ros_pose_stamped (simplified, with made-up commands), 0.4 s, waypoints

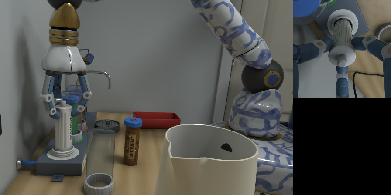R 604 91 140, 1 -1 -100, -47 89 -1, 29, tips 0 -22 146, 20 11 145, -19 11 146. Camera 513 642 307, -17 -96 -22, -98 16 8
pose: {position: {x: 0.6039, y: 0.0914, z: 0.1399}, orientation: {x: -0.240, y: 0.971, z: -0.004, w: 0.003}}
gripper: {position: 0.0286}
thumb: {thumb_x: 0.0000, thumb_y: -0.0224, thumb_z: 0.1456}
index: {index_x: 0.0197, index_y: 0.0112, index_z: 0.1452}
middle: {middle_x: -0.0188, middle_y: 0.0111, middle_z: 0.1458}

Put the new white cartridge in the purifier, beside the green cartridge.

pose: {position: {x: 0.6035, y: 0.0913, z: 0.1184}, orientation: {x: -0.239, y: 0.971, z: -0.003, w: 0.002}}
gripper: {position: 0.0132}
thumb: {thumb_x: 0.0000, thumb_y: -0.0009, thumb_z: 0.1351}
index: {index_x: -0.0064, index_y: -0.0040, index_z: 0.1289}
middle: {middle_x: 0.0084, middle_y: -0.0048, middle_z: 0.1276}
